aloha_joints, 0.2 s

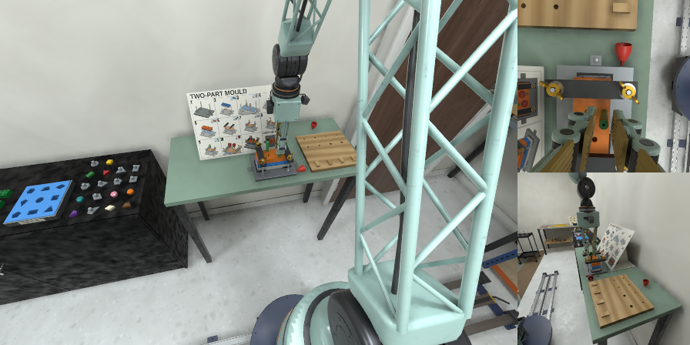R joints 1 30 121 0 29 95, 661 -17 139, 0 0 -100, -99 11 0, 22. Torso joints 161. Camera 56 195 726, 63 -13 -76, -20 -98 0
[0.026, 0.525, 2.115, -0.003, 0.499, 1.653, 0.12, 0.161]

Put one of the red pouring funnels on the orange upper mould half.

[0.026, 0.503, 2.109, 0.000, 0.525, 1.650, 0.12, 0.161]
